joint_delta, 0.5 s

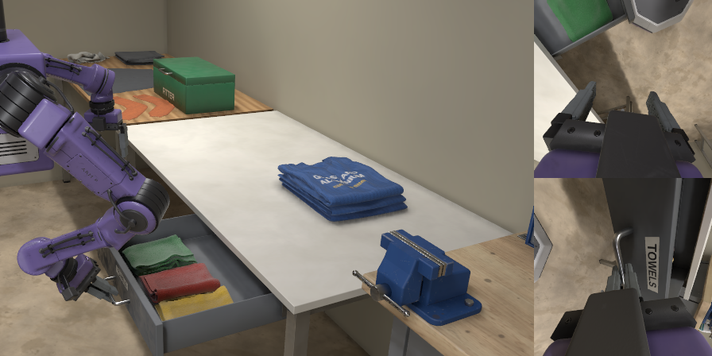R joints 48 20 38 110 -155 -119 88, 239 -112 715, 74 0 -67, 67 1 74, 10. L joints 38 79 125 141 -79 -103 -31, 338 253 952, 5 0 -100, -84 54 -4, 92. Torso joints 826. Base. Camera -56 -1396 1546, 46 81 -37, 88 -47 5

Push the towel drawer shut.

R603443448491560566533490 L500502501500502500499500 B500500500
